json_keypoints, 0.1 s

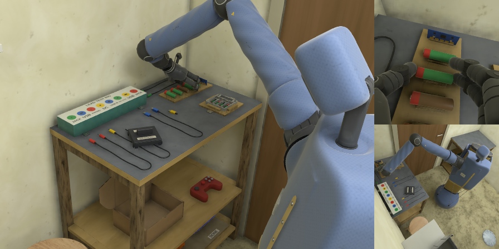R 551 -1025 34, -38 -66 -65, -91 40 13, 56, tips 0 -45 177, 15 30 177, -15 38 179. Base. Camera 258 765 858, 14 -86 -50, -98 -19 6
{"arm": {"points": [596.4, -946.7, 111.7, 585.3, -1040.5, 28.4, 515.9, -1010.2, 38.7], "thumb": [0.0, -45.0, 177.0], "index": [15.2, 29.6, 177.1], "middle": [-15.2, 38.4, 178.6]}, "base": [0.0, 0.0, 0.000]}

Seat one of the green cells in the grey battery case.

{"arm": {"points": [595.3, -946.7, 115.0, 575.6, -1036.7, 32.9, 523.5, -1014.1, 40.5], "thumb": [0.0, -29.0, 174.0], "index": [15.2, 24.0, 175.8], "middle": [-15.2, 23.8, 175.7]}, "base": [0.0, 0.3, 0.000]}
